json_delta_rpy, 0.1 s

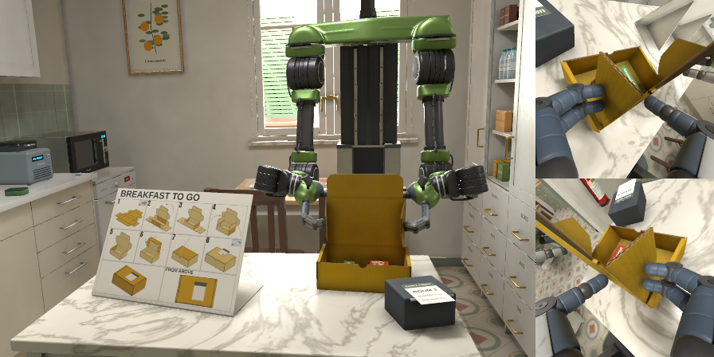R 539 -85 1018, 46 67 -59, 55 -73 -40, 43, tips 0 -29 130, 12 32 130, -12 29 131. L 543 85 1018, 45 -67 -59, -57 -72 39, 48, tips 0 33 130, 12 -32 131, -12 -32 131. Base. Camera 1839 40 1381, -96 -23 -18, -23 97 -4

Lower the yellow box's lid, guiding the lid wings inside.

{"right": {"position": {"x": 0.4, "y": 1.5, "z": -0.1}, "rotation": {"roll": 0.7, "pitch": 0.1, "yaw": 1.0}, "grip": 0.24, "thumb": {"thumb_x": 0.0, "thumb_y": -2.8, "thumb_z": -0.3}, "middle": {"middle_x": 0.0, "middle_y": 3.4, "middle_z": -0.1}}, "left": {"position": {"x": 0.1, "y": 0.4, "z": 0.2}, "grip": 0.37}}
